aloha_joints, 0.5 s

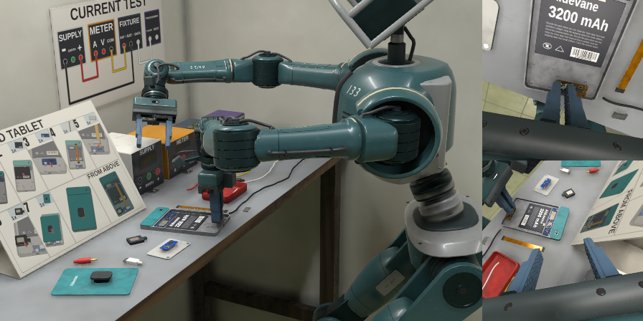R joints 91 27 -89 47 -45 82 -90, 607 -124 153, -8 72 -69, 96 24 14, 60. L joints 92 21 -100 99 90 -80 66, 429 40 28, 0 1 -100, -20 -98 -1, 8. Torso joints 307. Base. Camera 195 1616 704, 10 -94 -32, -99 -10 -3
[1.604, 0.370, -1.754, 1.726, 1.575, -1.403, 1.154, 0.07, 1.588, 0.477, -1.545, 0.816, -0.794, 1.431, -1.577, 0.55, 0.307, 0.000, 0.000, 0.000]

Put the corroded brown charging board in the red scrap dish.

[1.631, 0.372, -1.728, 1.734, 1.605, -1.434, 1.156, 0.00, 1.588, 0.479, -1.545, 0.818, -0.794, 1.430, -1.577, 0.55, 0.307, 0.000, 0.000, 0.000]
